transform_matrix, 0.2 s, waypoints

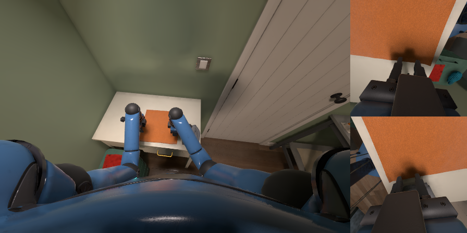R 437 10 904, -1 1 -100, 100 -10 -1, 34. L 460 243 903, -1 0 -100, -100 9 1, 34. Base. Head 1 58. Camera 100 2 1649, 53 1 -85, 2 -100 0
right matrix: 0.097 0.995 -0.009 0.437 0.995 -0.097 0.011 0.010 0.010 -0.010 -1.000 0.904; gripper: 0.034
left matrix: -0.092 -0.996 -0.014 0.460 -0.996 0.092 0.004 0.243 -0.003 0.015 -1.000 0.903; gripper: 0.034
base: 0.000 0.000 0.000
head: 0.024 1.013

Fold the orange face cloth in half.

right matrix: 0.097 0.995 -0.002 0.490 0.995 -0.097 0.021 0.005 0.021 -0.004 -1.000 0.904
left matrix: -0.091 -0.996 -0.016 0.512 -0.996 0.091 0.004 0.238 -0.002 0.016 -1.000 0.901
